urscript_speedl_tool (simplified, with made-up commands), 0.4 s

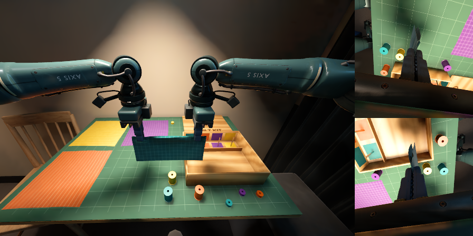R 66 257 307, 0 100 0, 6 0 -100, 2. L -123 255 304, 0 100 -1, 0 1 100, 2. Base. Head -1 31. Camera 1257, 0 52 86, 100 0 0

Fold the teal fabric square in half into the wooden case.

right: speedl(in_tool([0.000, 0.000, 0.000, 0.00, 0.00, 0.00]), a=5)
right: rq_move(255)
left: speedl(in_tool([0.000, 0.000, 0.000, 0.00, 0.00, 0.00]), a=5)
left: rq_move(248)
set_base([-0.001, -0.010, 0.000])
set_head([0.00, 0.00])
